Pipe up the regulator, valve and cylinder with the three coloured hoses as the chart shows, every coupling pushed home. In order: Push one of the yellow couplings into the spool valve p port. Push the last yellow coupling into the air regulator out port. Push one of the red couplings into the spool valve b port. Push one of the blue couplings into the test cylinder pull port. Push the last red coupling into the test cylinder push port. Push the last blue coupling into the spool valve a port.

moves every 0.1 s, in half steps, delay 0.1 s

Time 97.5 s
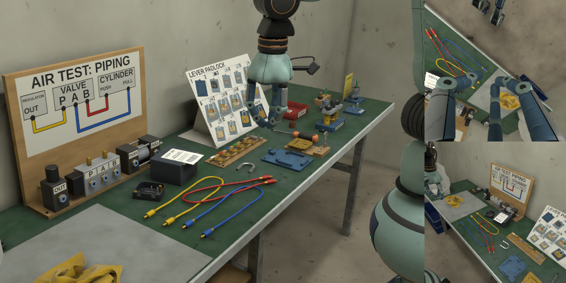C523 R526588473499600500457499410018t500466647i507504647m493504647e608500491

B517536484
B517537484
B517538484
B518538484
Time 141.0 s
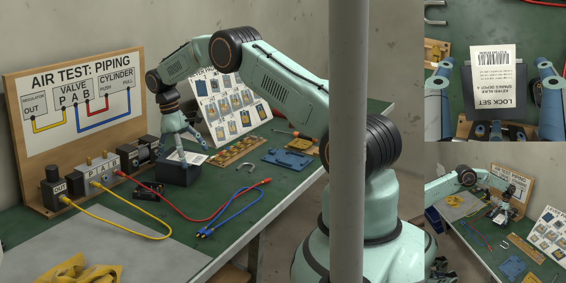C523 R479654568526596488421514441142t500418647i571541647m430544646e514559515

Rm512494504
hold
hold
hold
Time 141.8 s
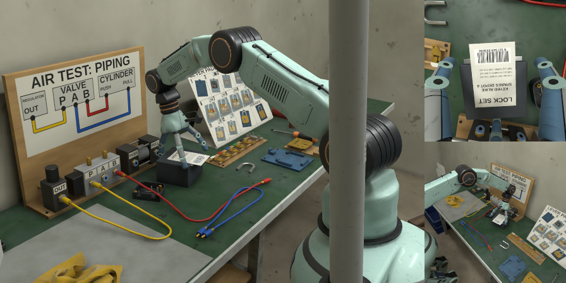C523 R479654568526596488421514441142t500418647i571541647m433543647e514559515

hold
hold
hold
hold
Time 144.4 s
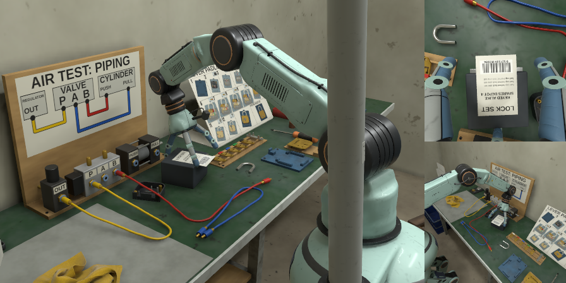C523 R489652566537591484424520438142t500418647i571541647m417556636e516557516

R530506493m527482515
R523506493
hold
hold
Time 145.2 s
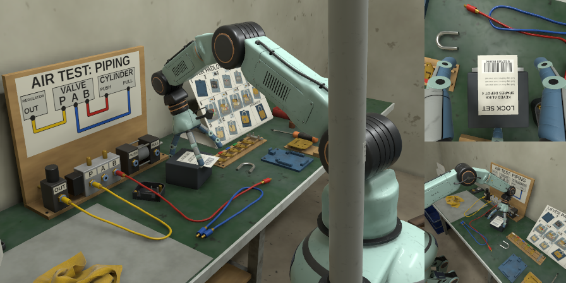C523 R492652566538591484424521438142t500418647i571541647m420555638e517556515

hold
hold
hold
hold
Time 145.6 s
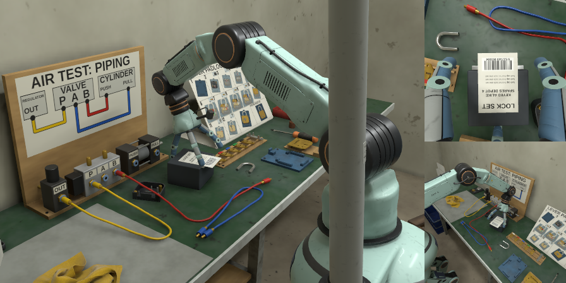C523 R492652566538591484424521438142t500418647i571541647m422553640e517556515

hold
R509506497496500492500
hold
hold
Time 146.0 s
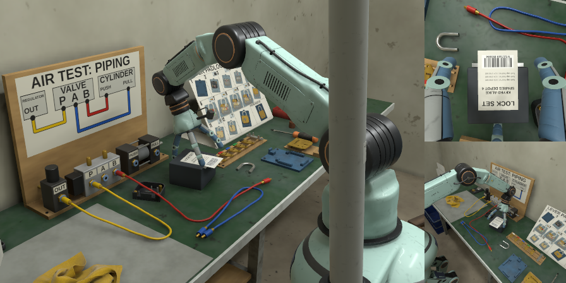C523 R492652566539591483425521438142t500418647i571541647m426551642e517557516

R508504496498500493500m517489508
Rm515491507
Rm514492506
Rm514493505
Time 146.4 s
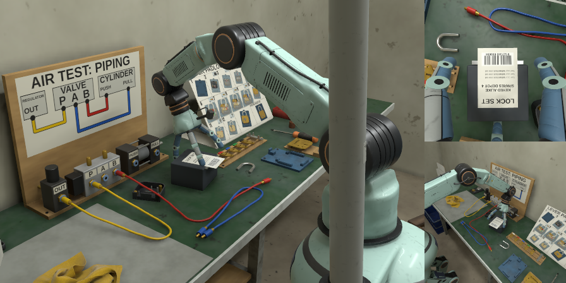C523 R493652566540590483425521438142t500418647i571541647m429549644e516557516

hold
Rm513494505
R505504497
Rm513494505
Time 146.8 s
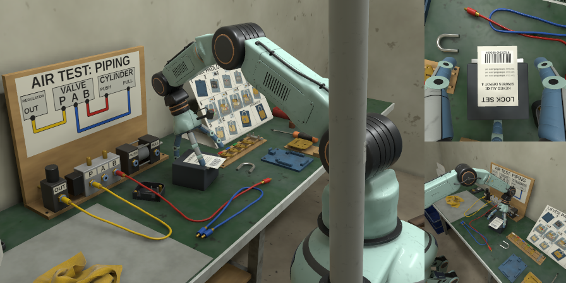C523 R493652566540590483425522438142t500418647i571541647m431548645e516557516

hold
Rm512494504
hold
hold
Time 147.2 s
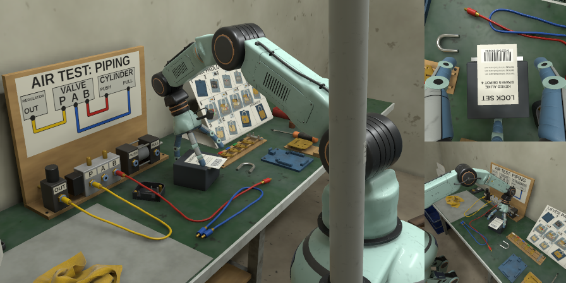C523 R493653565540590483425522438142t500418647i571541647m434547646e516557516

hold
hold
hold
Rm509496503
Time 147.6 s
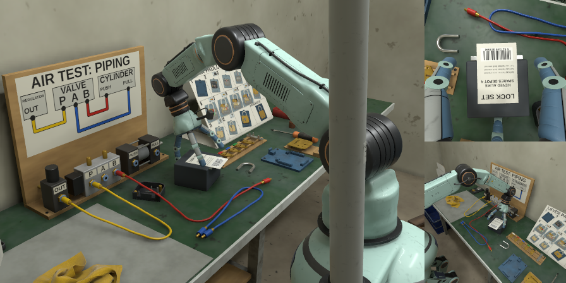C523 R493653565541590483425522438142t500418647i571541647m436546647e516558516

hold
hold
hold
hold
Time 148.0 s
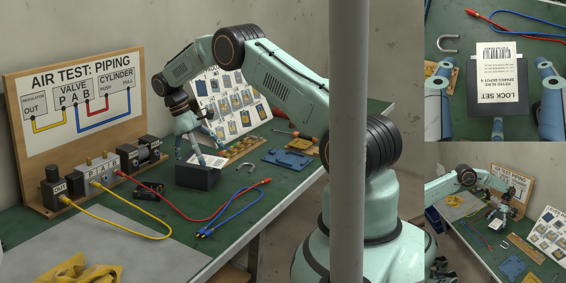C523 R493653565541590482425522438142t500418647i571541647m437545647e516558516

hold
hold
hold
hold
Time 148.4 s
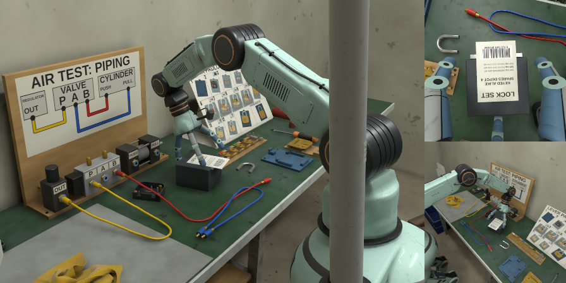C523 R493653565541590482425522438142t500418647i571541647m439545648e516558516

hold
hold
hold
hold
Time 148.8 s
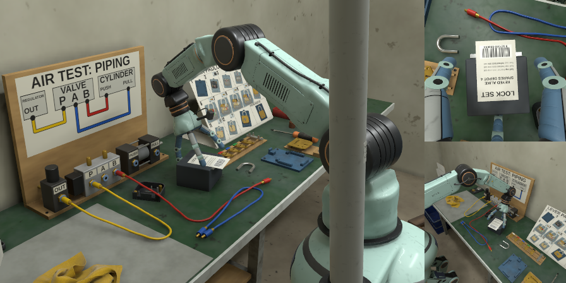C523 R493653565541589482425522438142t500418647i571541647m440544648e516558516

hold
hold
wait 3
R492472504
R486440506
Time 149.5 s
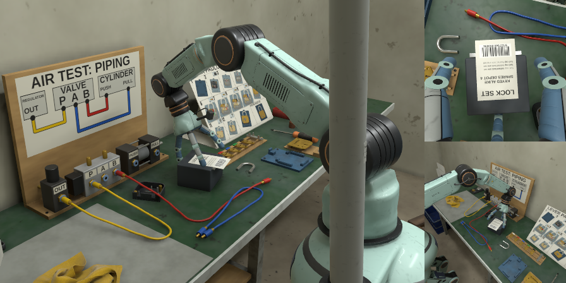C523 R493652565542589482425522438142t500418647i571541647m441544649e516558516

R490414493502506501500
R501408471508516502500
R507432433517536507500
R509466398522556511500
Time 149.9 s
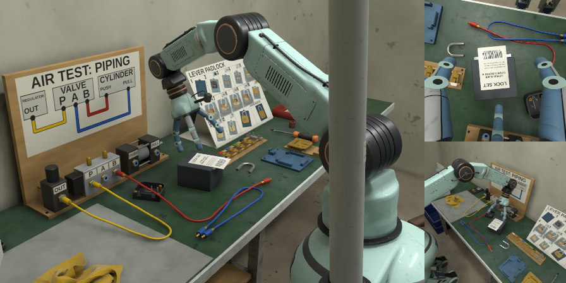C523 R492635561538591483419524446140t500418647i571541647m444542650e520541508

R510488383524568512500
R510500377521572513500
R509514379517572514500
R508530383514572515500
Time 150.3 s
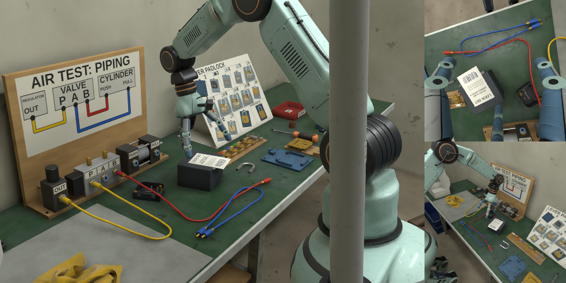C523 R493633533518597484402519502140t500418647i570541647m444542650e529521492

R505550390510574516500
R504562403505572516500
R502566413502566513500
R501562425500554513500
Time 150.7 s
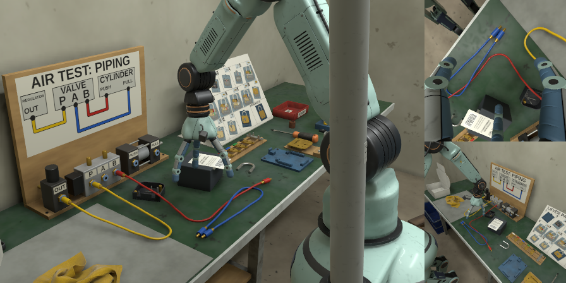C523 R494644513500599486413507549140t500418647i571541647m444542650e533515484

R501548444499534508500
R503534459499516504500
R500518479
R500506494
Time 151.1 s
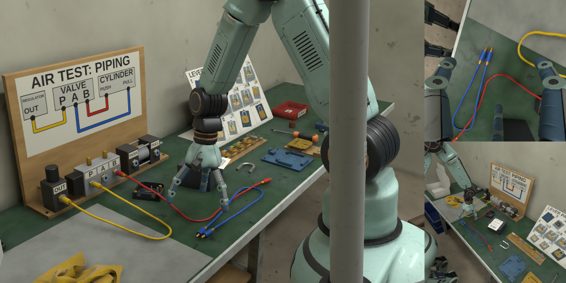C523 R494654502493599486426504567140t500418647i571541647m444542650e530516483

R500502500500500500500
hold
R500500500
Rt500506500i495497500m501490499
Rt500515503i486492503m514482501
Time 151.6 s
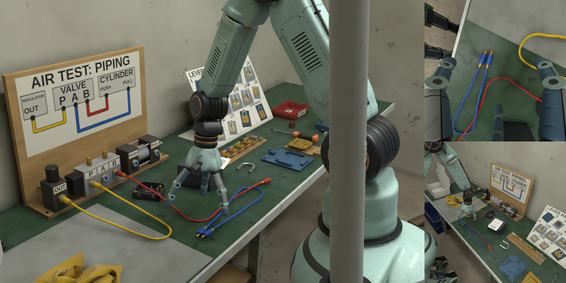C523 R494654501492599486426504567139t500418647i570541647m444542650e530516483

Rt500529505i470482506m527477501
Rt500529503i471483503m522485501
Rt500522500i473484501m521487500
Rt500515497i476486498m520488498
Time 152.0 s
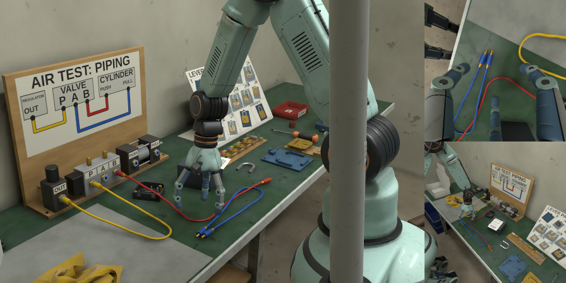C523 R494654501492599486426504567074t500450651i541524652m468519651e530516483

Rt500513496i479488498m520488497
Ri480488497m517490496
Rt500505498i483490496m510494497
hold
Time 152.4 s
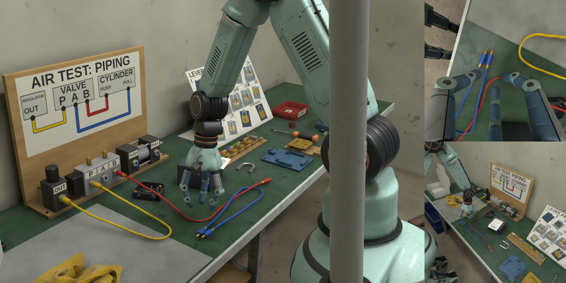C523 R494654501492599486426504567027t500465647i515509649m490506648e530516483

hold
hold
R501518503500500506500
R503538505501498511500
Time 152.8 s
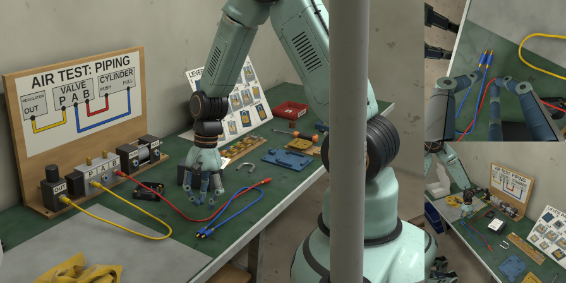C523 R494654501492599486425503567018t500466647i507504647m492504647e530516484

R503552505
R501554503
R500544500502500501500
R500528500
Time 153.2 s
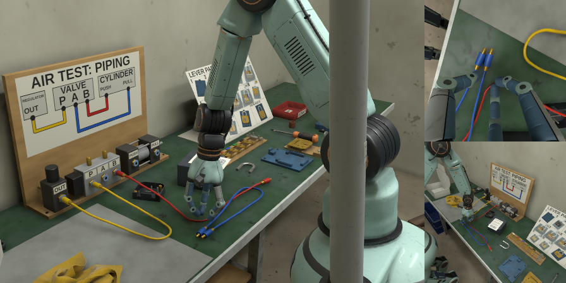C523 R494665502488598486425500566018t500466647i507504647m492504647e524523490

R502514501
R503508499
R506506495
R511506493
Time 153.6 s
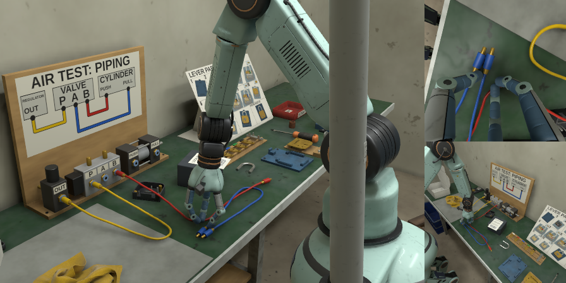C523 R495669502488598487425499566018t500466647i507504647m492504647e523525491

R512504489
R508502488
R498502487
R492502485
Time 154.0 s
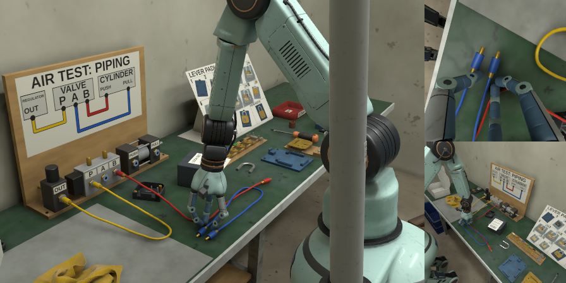C523 R496669499488598487425499566018t500466647i507504647m493504647e523525491

R488502484m501500500
R486502483m501501500
R488504490
R493506496m501502500
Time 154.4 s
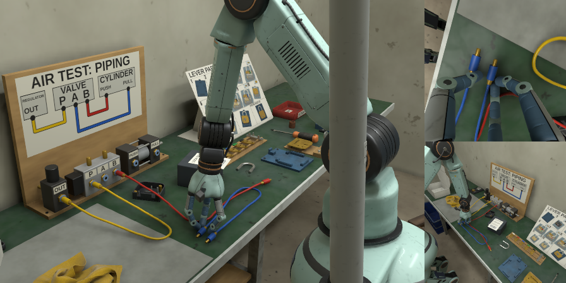C523 R494670496488598487425499566017t500466647i508504647m494503646e521525489

Rm500503501
Rt500501500m499504502
hold
Rm497505503
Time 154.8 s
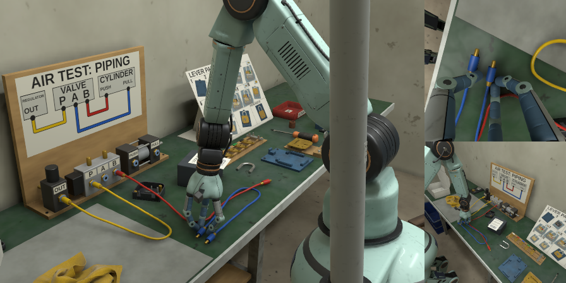C523 R494670496488598487425500566017t500467646i508504647m494504646e521525489

Rt500501500m496505504
R497504501500498500500t500504501i495498500m502498501
R496502499502490501500t500504500
R494500498503484499500t500505500
